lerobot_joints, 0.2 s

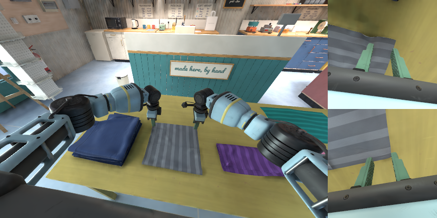R joints 94 12 -80 55 73 -85 130, 616 -114 849, 0 0 -100, 100 3 0, 36. L joints 101 18 -95 61 85 -78 -44, 604 137 846, -1 0 -100, 100 4 -1, 36. Torso joints 449. Base. Head 9 43. Camera 171 12 1368, 72 11 -68, 15 -99 0
{"right_j1.pos": 94.4, "right_j2.pos": 12.4, "right_j3.pos": -80.3, "right_j4.pos": 54.6, "right_j5.pos": 73.1, "right_j6.pos": -85.1, "right_j7.pos": 129.7, "right_grip.pos": 33, "left_j1.pos": 100.6, "left_j2.pos": 18.0, "left_j3.pos": -94.8, "left_j4.pos": 61.4, "left_j5.pos": 85.1, "left_j6.pos": -77.9, "left_j7.pos": -43.7, "left_grip.pos": 33, "t1.pos": 448.7, "forward.pos": 0.0, "left.pos": 0.0, "turn_left.pos": 0.0, "pan.pos": 8.5, "tilt.pos": 42.9}

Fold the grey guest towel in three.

{"right_j1.pos": 94.5, "right_j2.pos": 11.6, "right_j3.pos": -80.3, "right_j4.pos": 52.7, "right_j5.pos": 72.9, "right_j6.pos": -84.7, "right_j7.pos": 128.7, "right_grip.pos": 33, "left_j1.pos": 100.5, "left_j2.pos": 17.4, "left_j3.pos": -94.6, "left_j4.pos": 60.0, "left_j5.pos": 85.0, "left_j6.pos": -77.8, "left_j7.pos": -44.4, "left_grip.pos": 33, "t1.pos": 448.7, "forward.pos": 0.2, "left.pos": 0.0, "turn_left.pos": 0.0, "pan.pos": 8.5, "tilt.pos": 42.9}
